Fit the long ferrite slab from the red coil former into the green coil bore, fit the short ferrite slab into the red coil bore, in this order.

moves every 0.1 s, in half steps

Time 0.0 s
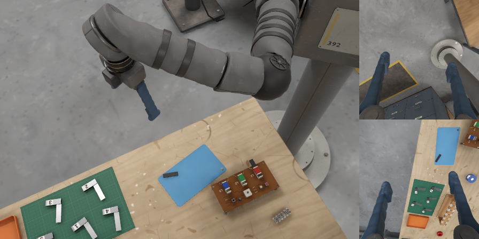C564 R458683354500600500573500432124e534651347 L716695303500600500404500529124e636646318

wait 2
R499498501501500501500
R494494503503500503500
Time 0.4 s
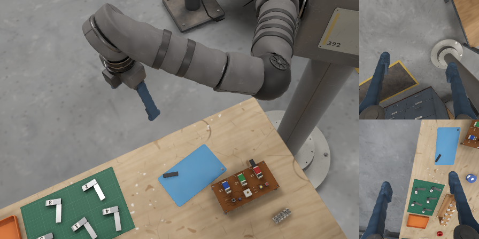C564 R458683354500600500573500432124e534651347 L716695303500600500404500529124e636646318

R492490506506500505500
R486486509506500508500
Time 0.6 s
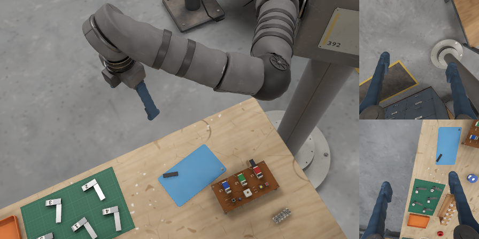C564 R457683354499600501573501432124e534651347 L716695303500600500404500529124e636646318

R483482512509500511500
R481478515512500514500e491518497
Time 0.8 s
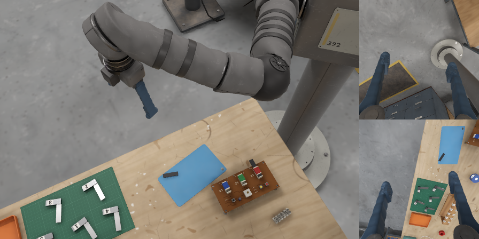C564 R456682355497600503573504432124e534652347 L716695303500600500404500529124e636646318

R478472518516498515500e490522496
R477466519518498516500e489524498
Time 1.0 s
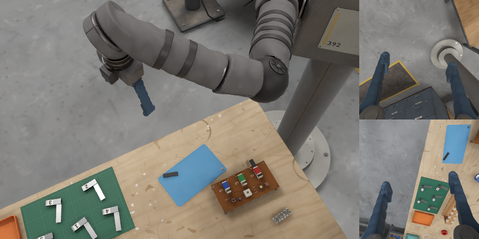C564 R454679356492599508573511432124e533653347 L716695303500600500404500529124e636646318

R474460519520498519500e489524498
R474456519523498522500e489528498
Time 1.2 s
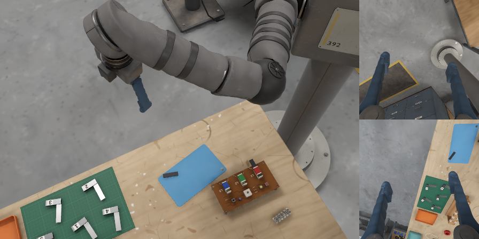C564 R452677358488599511573516433124e532655347 L716695303500600500404500529124e636646318

R474450519526498525500e487532496
R477444519529498527500e487536496
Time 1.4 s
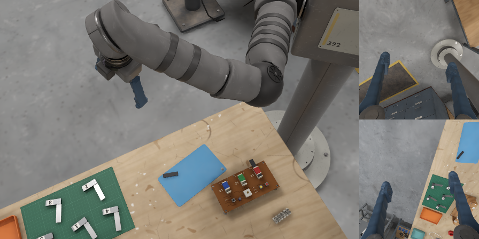C564 R450673359482597518572526435124e531658346 L716695303500600500404500529124e636646318

R479438516533498529500e487538496
R482432510538498530500e486542498
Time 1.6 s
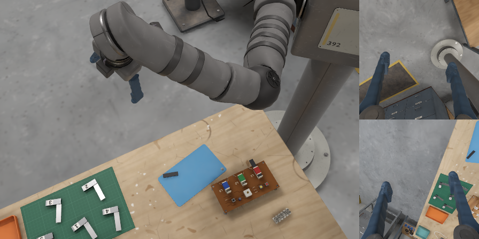C564 R448667361472592528569539439124e530661346 L716695303500600500404500529124e636646318

R486428506539496531500e486544498
R492424500544496533500e484548499
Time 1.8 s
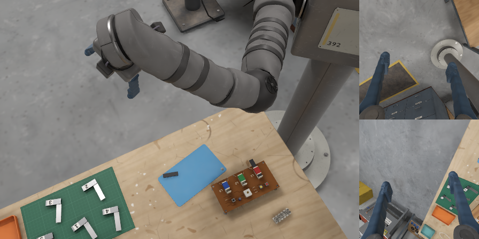C564 R446661362464586538566552445124e529664346 L716695303500600500404500529124e636646318

R500422494548496534500e484552499
R508422486552498535500e483556501
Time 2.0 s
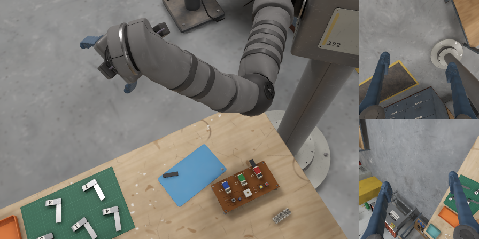C564 R446655362456576547561564453124e528668346 L716695303500600500404500529124e636646318

R512424481558498535500e480562503
R516428482566498532500e473572508
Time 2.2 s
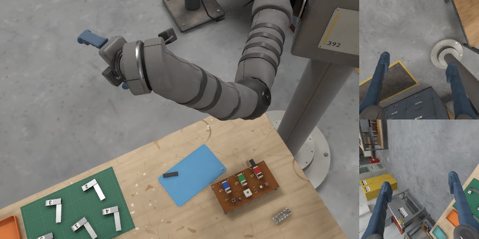C564 R447648360449563558554576464124e526673346 L716695303500600500404500529124e636646318

R518434492582502527500e460590517
R519444512597508517500e440610532
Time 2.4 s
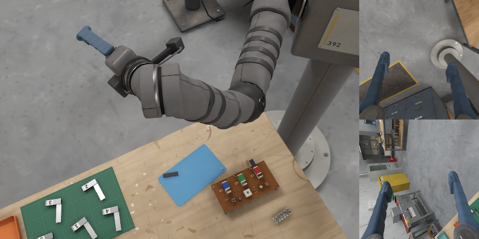C564 R449642359444545569547586481124e524679347 L716695303500600500404500529124e636646318

R518454536612520503500e422628551
R520464555618534488500e409636571
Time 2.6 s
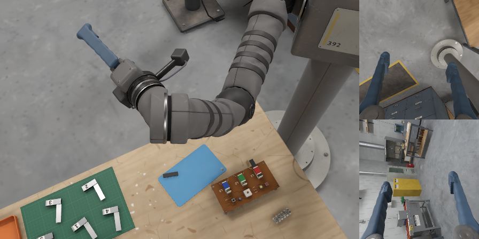C564 R450638361446521581544589506124e518689350 L716695303500600500404500529124e636646318

R530468564619550475500e401636591
R544468561616564466500e399630611
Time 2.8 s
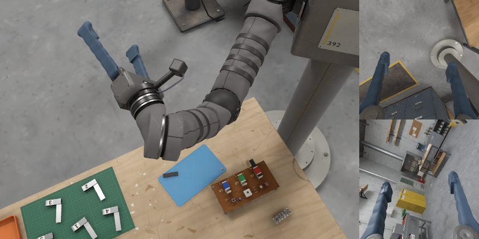C564 R452636366456494590551580530124e510700357 L716695303500600500404500529124e636646318

R562468547612578465500e398620629
R582472527605590467500e401608646
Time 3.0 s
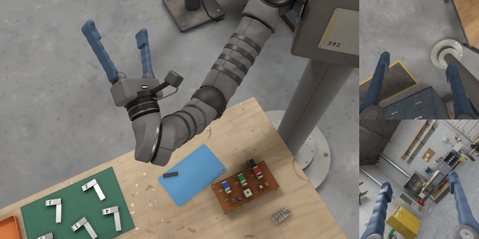C564 R456633371472468590565562543124e502711366 L716695303500600500404500529124e636646318

R599482500598600471500e405592660
R614496469591610479500e409570673
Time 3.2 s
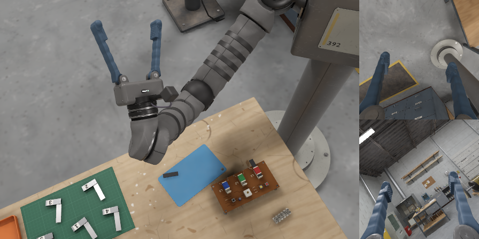C564 R464631372491444582581544539124e495719379 L716695303500600500404500529124e636646318

R623510439586616490500e411544680
R622524414579616500500e414516680
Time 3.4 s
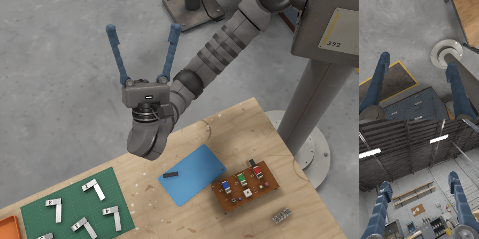C564 R471631369506429570590533527124e487724393 L716695303500600500404500529124e636646318

R608532393574612512500e418484670
R589538375571606520500e423452655
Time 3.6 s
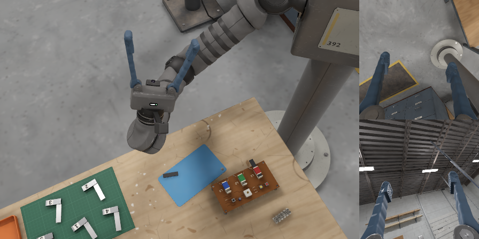C564 R483633359528413540595530498124e481725407 L716695303500600500404500529124e636646318

R563544359572598526500e425426641
R536554347573592530500e431404627
